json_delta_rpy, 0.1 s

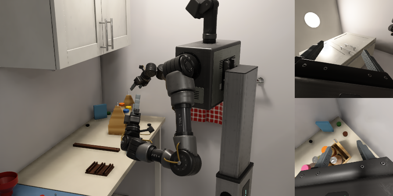R 751 -370 257, 70 -13 -71, -19 -98 0, 72. L 302 237 379, 26 -59 77, 56 -55 -61, 110. Base. Camera -576 1422 824, 54 -79 -28, -83 -56 -1

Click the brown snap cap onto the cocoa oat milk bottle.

{"base": {"forward": 14.9, "left": 0.0, "turn_left": -0.2}}
